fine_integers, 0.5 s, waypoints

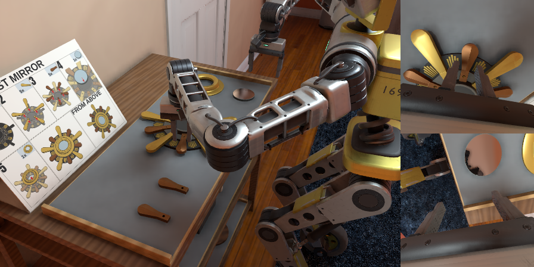R 315 -171 875, 0 0 -100, 100 -2 0, 90. L 437 247 831, 0 0 -100, 95 31 0, 31. Base. Camera 63 972 1457, 32 -73 -60, -91 -41 1
31465,-17098,87483,22360,22005,25,9000,43748,24667,83088,18505,25387,42,3094,0,0,0

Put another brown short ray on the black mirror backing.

31461,-17096,87474,22359,22007,24,9000,42171,33100,84729,25333,18555,57,3094,-1,2,1
